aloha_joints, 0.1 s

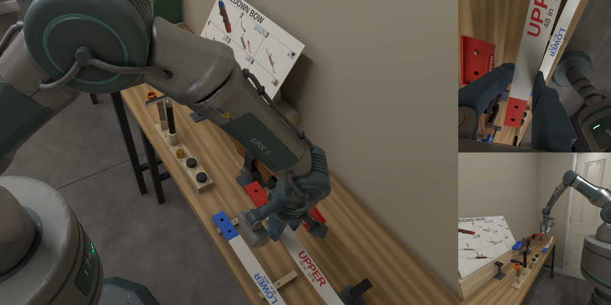R joints 9 43 98 8 43 -123, 589 -59 158, -4 11 -99, -95 -32 1, 36. Torso joints 258. Base. Camera 389 -381 843, 17 63 -76, 97 -23 3
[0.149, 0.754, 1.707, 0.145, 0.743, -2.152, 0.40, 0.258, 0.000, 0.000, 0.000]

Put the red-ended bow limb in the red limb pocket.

[0.209, 0.835, 1.478, 0.181, 0.919, -2.220, 0.01, 0.258, 0.000, 0.000, 0.000]
